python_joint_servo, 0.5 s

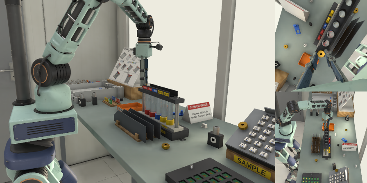R joints 51 34 80 107 -36 70 -98, 459 64 204, 0 0 -100, -67 -74 0, 29. Torso joints 355. Base. Camera -27 -887 383, 42 88 -21, 90 -43 0
arm.servo_j([0.887, 0.591, 1.388, 1.861, -0.624, 1.229, -1.703])
arm.gripper.move(0.029)
torso.move(0.355)
base.move(0.000, 0.000, 0.000)

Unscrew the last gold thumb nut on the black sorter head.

arm.servo_j([0.899, 0.653, 1.444, 1.857, -0.683, 1.271, -1.945])
arm.gripper.move(0.000)
